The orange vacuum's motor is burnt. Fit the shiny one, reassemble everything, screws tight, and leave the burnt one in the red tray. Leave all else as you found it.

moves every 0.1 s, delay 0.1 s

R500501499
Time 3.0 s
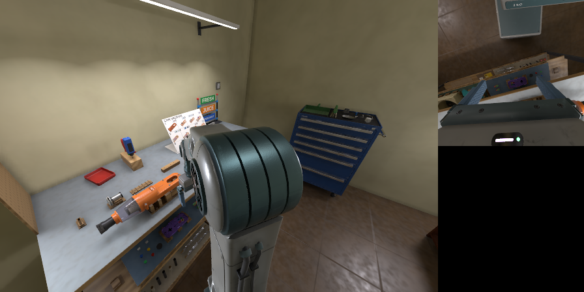C530 R474629355499600500423500436110e507534276 E460529

E510504
E536513
R501500498 E568525
E593534
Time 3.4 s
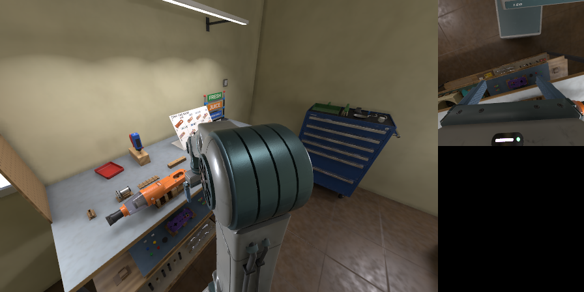C533 R490628357499600500416500446110e513532274 E467532

E600537
E585532
E553520
hold
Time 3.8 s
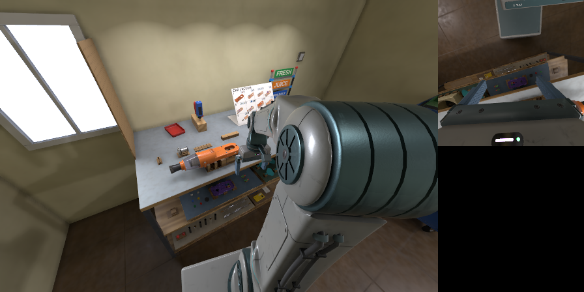C541 R538624351499600500402500480110e530529266 E488540

hold
hold
hold
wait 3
R500497499e501498517
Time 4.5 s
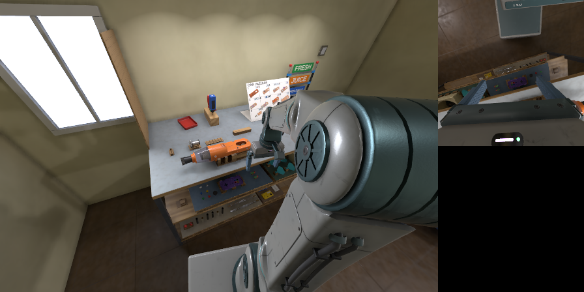C541 R542624350500600500401500483110e531529265 E490540

R500491499e501492517
R500485499e500485517
R500480498e499481517
R500476498e499480516
